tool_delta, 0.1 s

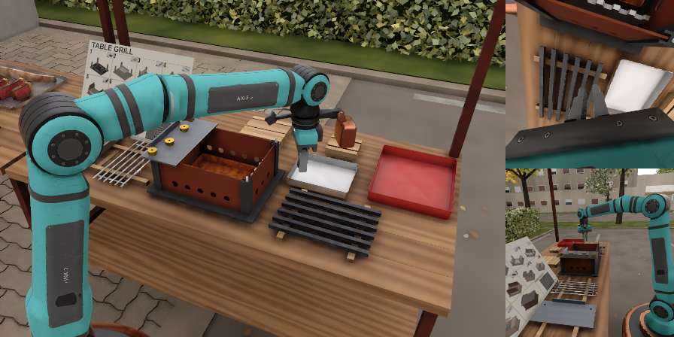R 129 668 937, 1 100 -5, -8 5 100, 12. Base. Camera 796, 0 59 81, 100 0 0

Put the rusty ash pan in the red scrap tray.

R572520466503498457500 B500500500
